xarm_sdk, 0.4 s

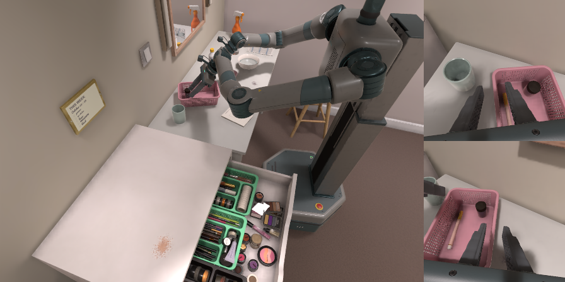R 709 -243 126, 67 28 -69, 26 -96 -13, 33. L 759 -49 127, 62 5 -78, 25 -96 13, 44. Camera 493 1017 949, 9 -66 -75, -99 -14 0
right.set_servo_cartesian([709.5, -242.5, 126.4, -169.0, -45.4, 7.3])
right.set_gripper_position(217)
left.set_servo_cartesian([758.7, -48.7, 127.0, 170.2, -37.5, 20.8])
left.set_gripper_position(291)

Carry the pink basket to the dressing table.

right.set_servo_cartesian([703.2, -249.2, 157.6, -168.9, -45.4, 7.3])
right.set_gripper_position(291)
left.set_servo_cartesian([750.9, -45.8, 158.5, 170.4, -37.4, 20.8])
